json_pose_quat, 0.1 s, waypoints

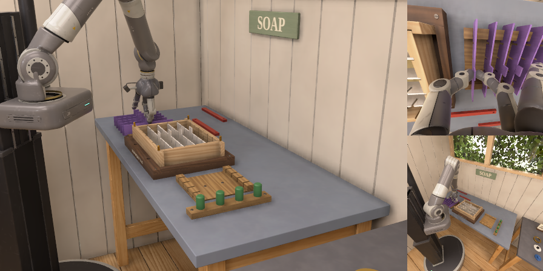R 264 430 84, -7 9 -99, -59 80 11, 0, tips 0 -14 175, 30 119 162, 0 9 178, -30 122 159. Base. Camera 886 -1234 575, -21 93 -31, 98 22 -2
{"arm": {"position": [0.264, 0.430, 0.084], "rotation": [0.017, 0.310, -0.949, -0.054], "gripper": 0.000, "thumb": [0.000, -0.014, 0.175], "index": [0.030, 0.119, 0.162], "middle": [0.000, 0.009, 0.178], "ring": [-0.030, 0.122, 0.159]}, "base": [0.000, 0.000, 0.000]}

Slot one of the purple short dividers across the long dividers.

{"arm": {"position": [0.266, 0.428, 0.122], "rotation": [0.015, 0.303, -0.952, -0.054], "thumb": [0.000, -0.002, 0.170], "index": [0.030, 0.113, 0.167], "middle": [0.000, -0.010, 0.169], "ring": [-0.030, 0.114, 0.165]}, "base": [-0.001, 0.000, -0.001]}
